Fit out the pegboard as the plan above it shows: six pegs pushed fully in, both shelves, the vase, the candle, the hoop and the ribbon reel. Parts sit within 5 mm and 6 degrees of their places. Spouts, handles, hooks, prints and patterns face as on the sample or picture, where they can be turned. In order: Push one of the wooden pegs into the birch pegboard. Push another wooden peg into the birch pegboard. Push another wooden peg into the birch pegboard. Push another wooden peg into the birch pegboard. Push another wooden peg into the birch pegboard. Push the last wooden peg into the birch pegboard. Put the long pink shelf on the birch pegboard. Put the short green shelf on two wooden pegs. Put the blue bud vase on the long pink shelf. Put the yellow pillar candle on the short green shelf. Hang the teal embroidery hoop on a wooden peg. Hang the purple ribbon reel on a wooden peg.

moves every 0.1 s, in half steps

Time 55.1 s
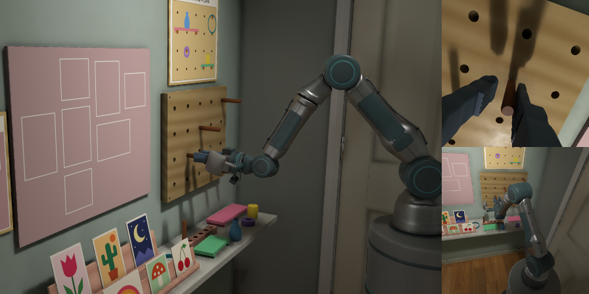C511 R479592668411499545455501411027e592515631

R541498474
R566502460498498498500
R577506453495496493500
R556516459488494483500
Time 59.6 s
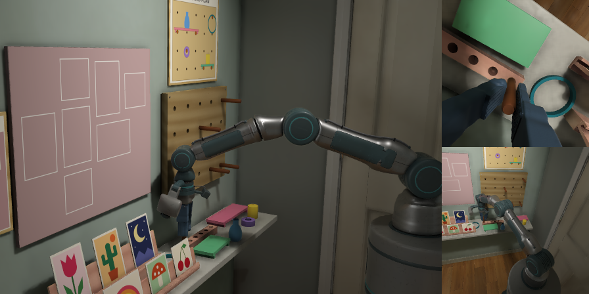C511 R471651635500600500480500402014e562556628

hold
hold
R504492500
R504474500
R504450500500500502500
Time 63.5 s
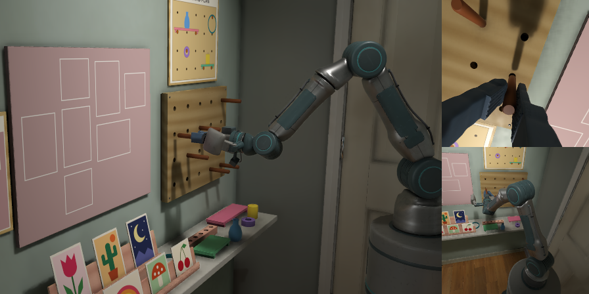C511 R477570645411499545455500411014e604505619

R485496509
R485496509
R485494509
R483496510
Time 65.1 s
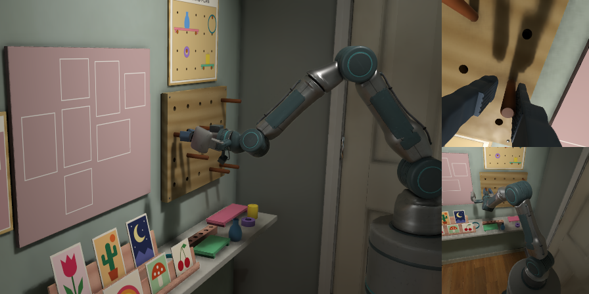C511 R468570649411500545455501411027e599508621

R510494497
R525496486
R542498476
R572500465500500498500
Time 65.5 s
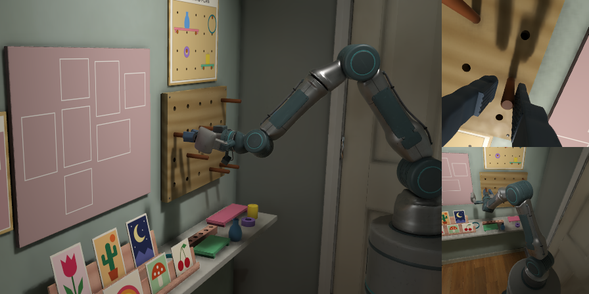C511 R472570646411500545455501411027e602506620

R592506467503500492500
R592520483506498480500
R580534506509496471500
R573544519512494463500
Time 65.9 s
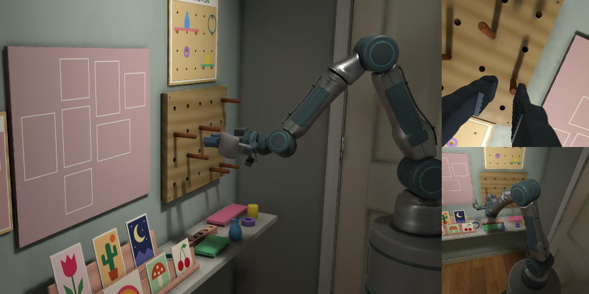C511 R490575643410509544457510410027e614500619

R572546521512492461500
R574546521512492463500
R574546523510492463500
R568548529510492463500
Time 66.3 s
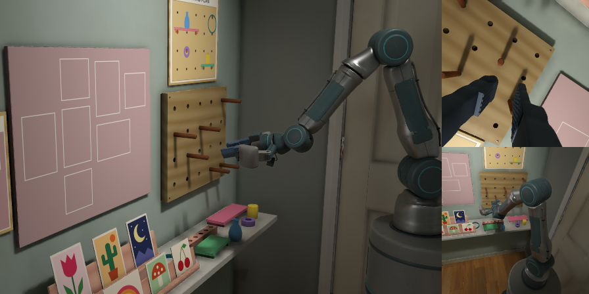C511 R504585647413529540468527409027e625495621

R559548532508490463540
R551550537508490461540
R542550542506488462540
R534550547506488462540
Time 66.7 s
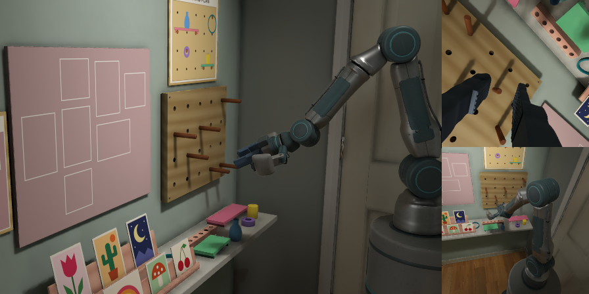C511 R514595654421550536484539409048e630494624

R529552553504486462538
R523552554501484464500
R521552558499482466500
R519552558499482466500
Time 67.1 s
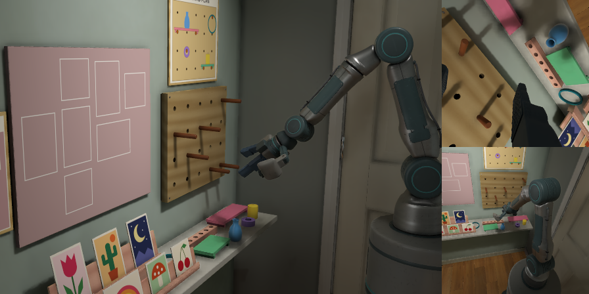C511 R519606665432568528505542409086e627495630

R521552558497480466500
R521552556495478469500
R521552558493476471500
R519552556492476475500
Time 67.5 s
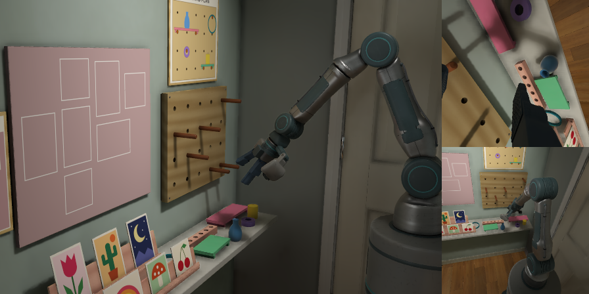C511 R522617677446583515528535411086e620498638

R519550556492474475500
R519548554490472477500
R519548554488472481500
R519548554486470483500
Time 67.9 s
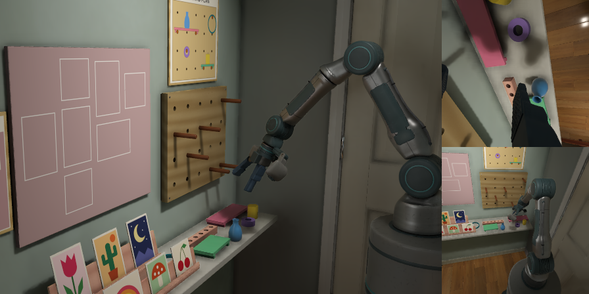C511 R525628688459591499550522416086e612505651

R517548552485470485500
R517546552485470489500
R517546552483468490500
R517544552483468492500
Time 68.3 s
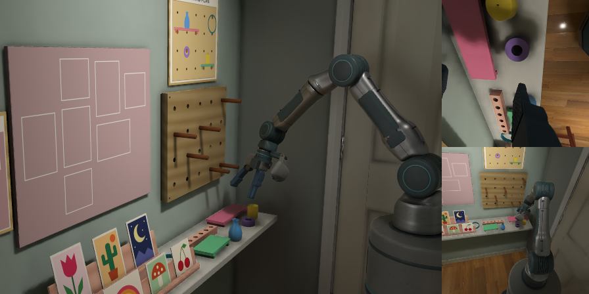C511 R529638699470593480569507428086e605516666

R515544552482468494500
R513544549484468498500
R507544551484468500500
R479540554488474503500
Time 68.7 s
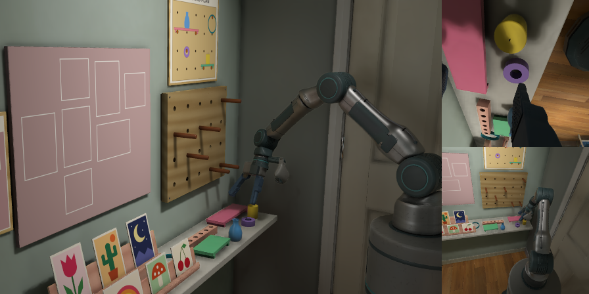C511 R531648710479590462584497446086e599532680

R448534555492484503500
R440524542496492502500
R449514527
R471502511
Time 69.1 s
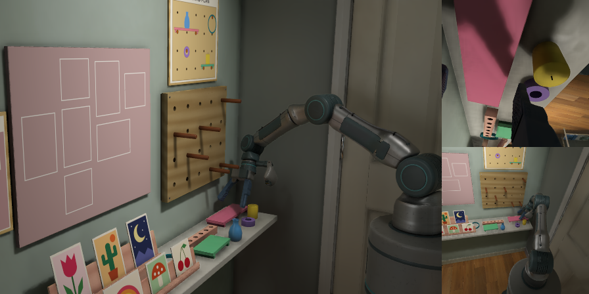C511 R521654719482588456589495454086e592551688

R490498503
hold
hold
hold
hold
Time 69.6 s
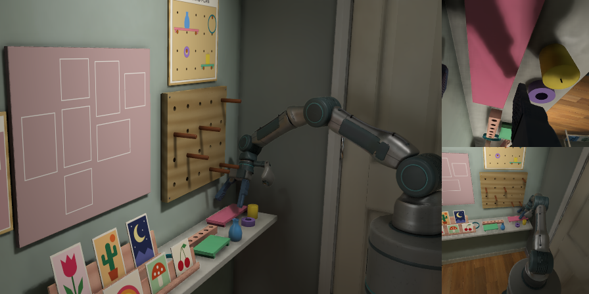C511 R519654720481588457588496453086e591552688

R500498498
hold
R500498496
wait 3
R499512492
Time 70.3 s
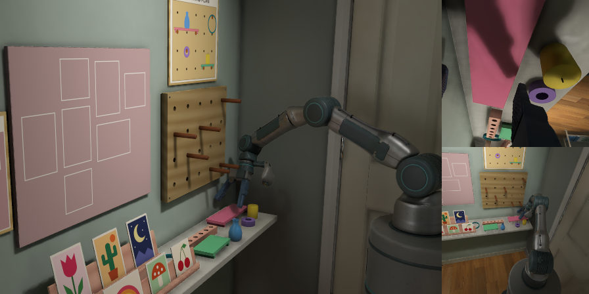C511 R519654720481588457588496453086e591552688

R495528485
R492538479
R492536479
R492528483
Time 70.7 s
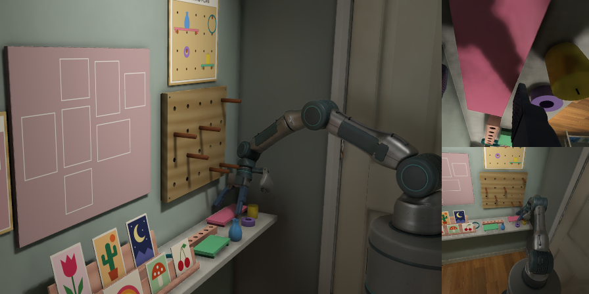C511 R517661716482588457588496454086e589555688

R491520491
R494510495
R498502498
hold
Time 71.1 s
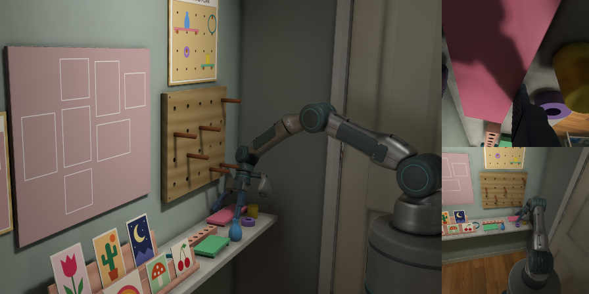C511 R516664715481588457588496454086e588557687

R502496498500500500460
R502496498500500500460
R502496498500500500460
R500496500500500500490
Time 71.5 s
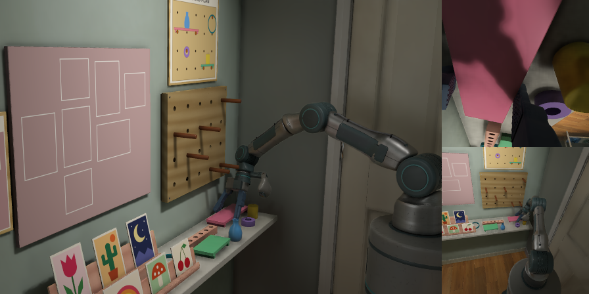C511 R516664715481588457588496454077e588557687

R500496500500500500490
R502494498500500500490
R504488498
R508472503
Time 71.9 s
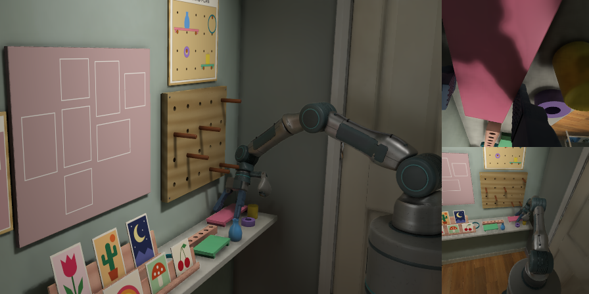C511 R516664715482588457588495454077e588557687

R511456507
R515444511
R517440512
R517444512
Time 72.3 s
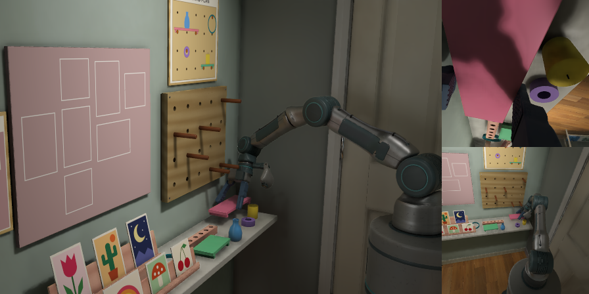C511 R519654718481588457588496453077e591551687

R513456507
R508474503
R504488500
hold
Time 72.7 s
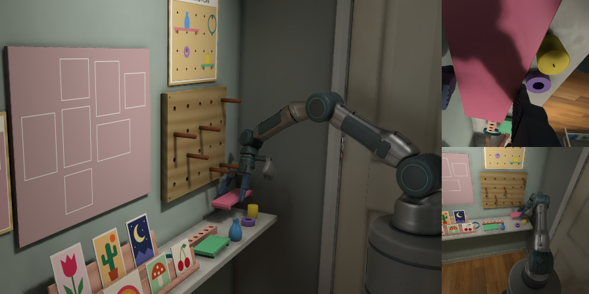C511 R520648719482588457588496454077e593548687

hold
R521494486
R545492470
R571486455
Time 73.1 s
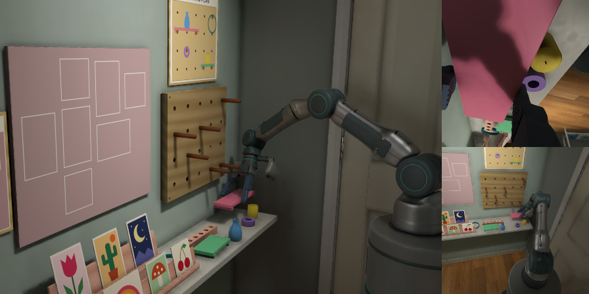C511 R524648716481588457588496453077e595543685

R584482446502500500500
R583470436
R567456428
R535436427
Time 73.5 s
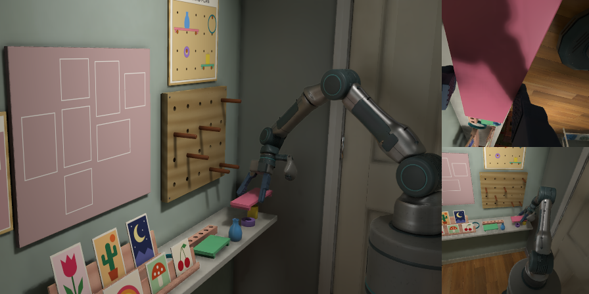C511 R540642704480589458588497453077e604525677

R501420430500498500500
R478410432
R468408435
R466410436500498502500
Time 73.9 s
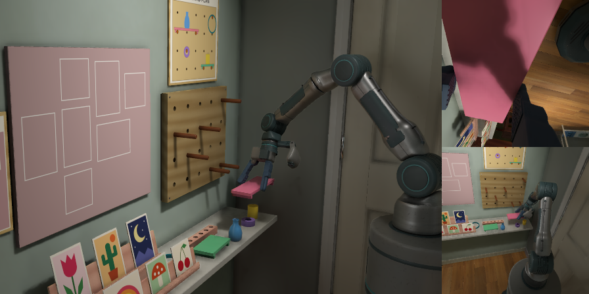C511 R538626690481589458588497453077e609514665

R466410438
R468410439
R468408439
R468410439
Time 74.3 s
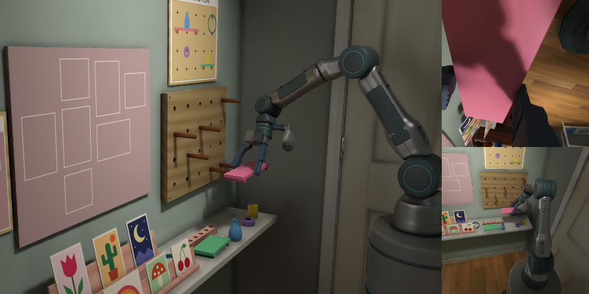C511 R530608678481589458589498454077e612507655

R468410439500498502500
R468410439
R468410439500500504500
R468410439
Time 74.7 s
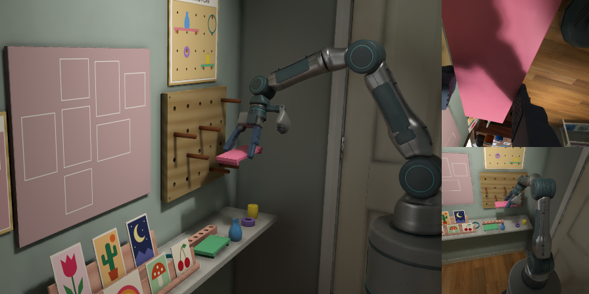C511 R523590665480589459589499454077e615503646

R470410439
R468410439500498502500
R465414442
R452424459
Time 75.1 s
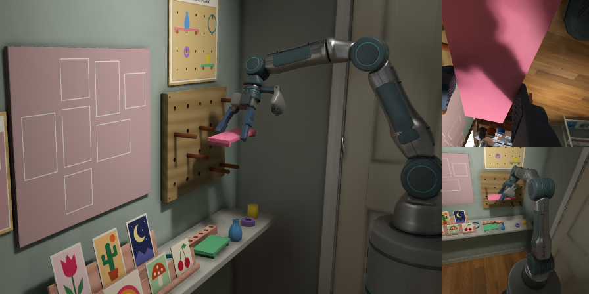C511 R516572653480589459589500455077e615501641

R438438480
R425466507
R423486527
R432498534
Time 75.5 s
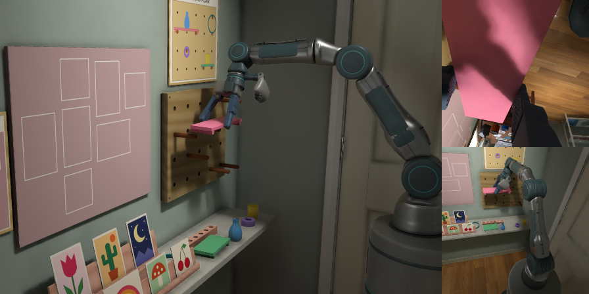C511 R501564652480589458589499455077e602509644

R449500529
R474498516
hold
hold
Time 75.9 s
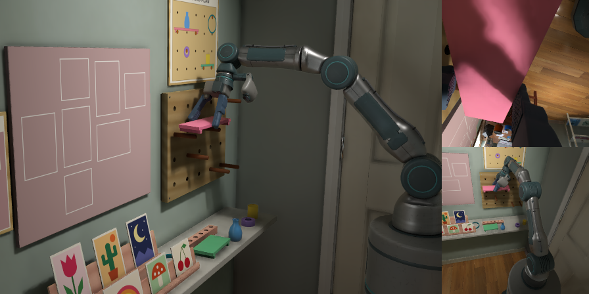C511 R494564656480588458589499455077e595516647

hold
R502498500
hold
R502502500
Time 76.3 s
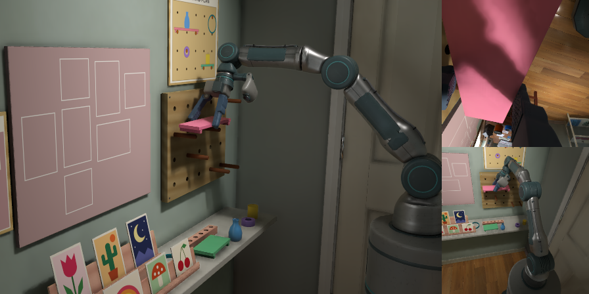C511 R493564656479588458589500455077e595516647

R500510502496500496500
R498520504497500494500
R498524504
R504516500
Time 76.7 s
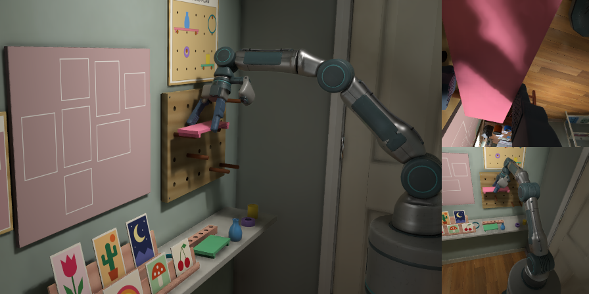C511 R492568657482588457589496455077e592518649

R506504499
hold
hold
R504498500
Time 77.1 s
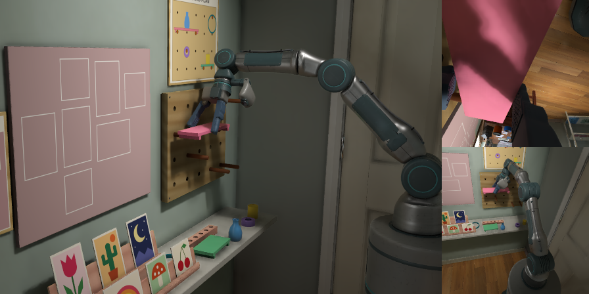C511 R493569657482588457589496455077e593518648

hold
hold
R504498500500500500510
R502498500500500500506
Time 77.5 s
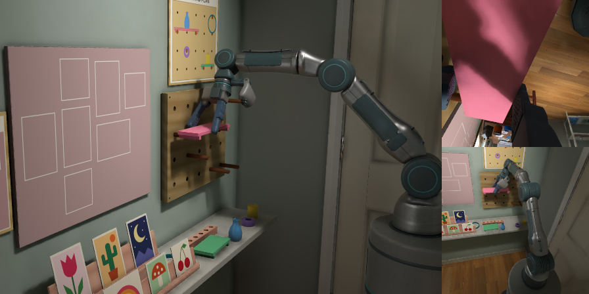C511 R493570657482588457589496455077e593518648

hold
hold
hold
hold
R506492501502500500500
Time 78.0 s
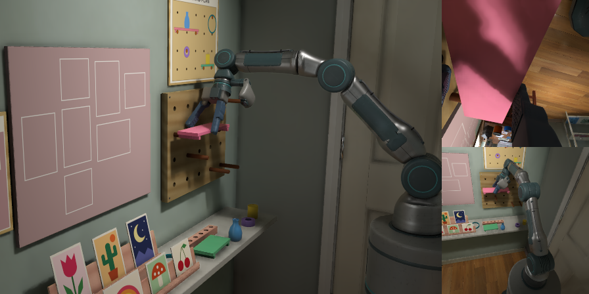C511 R493570657482588457589496455083e592518648

R508484501508502501500
R510482501518502504500
R510488503529504507500
R507498507535504507500
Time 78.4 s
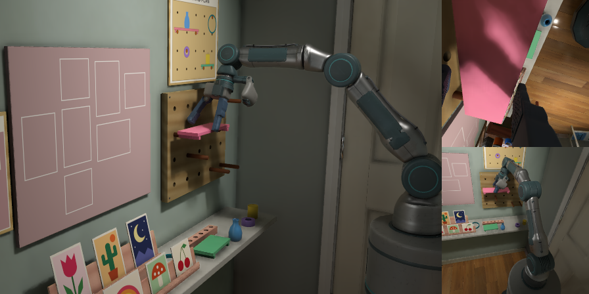C511 R494568657479593471588506453083e596514645

R507500509537504508500
R507500513537504508500
R509496511537506510500
R507496509539506510500
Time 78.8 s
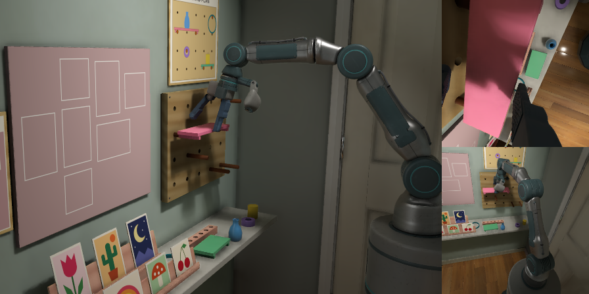C511 R495568659472596497586523454083e603507637

R507496511539504510500
R501496510535504513500
R495496512528502523500
R489498511521502530500
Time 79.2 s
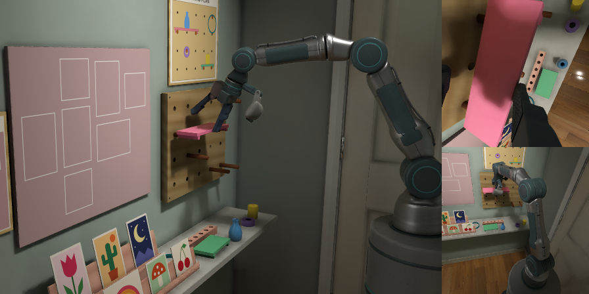C511 R494568661461590519581543460083e611501631

R485496511519500534500
R483496510517500534500
R483496510517500534500
R487496509515500532500
